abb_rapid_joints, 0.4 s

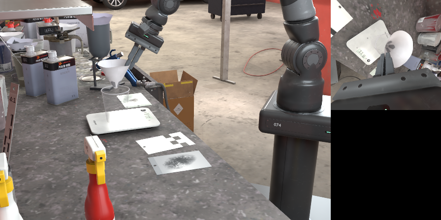R joints 56 12 3 114 -14 24 110, 381 -482 205, 23 -46 -86, 39 -76 51, 3. Camera 1507 146 538, -85 -38 -36, -41 91 -1
MoveAbsJ [56.4,12.1,3.1,114.3,-13.9,23.9,110.5], vmax, fine, tool0;
g_MoveTo 2.7;

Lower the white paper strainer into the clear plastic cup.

MoveAbsJ [56.1,12.7,2.7,114.8,-14.3,22.8,110.9], vmax, fine, tool0;
g_MoveTo 0.2;
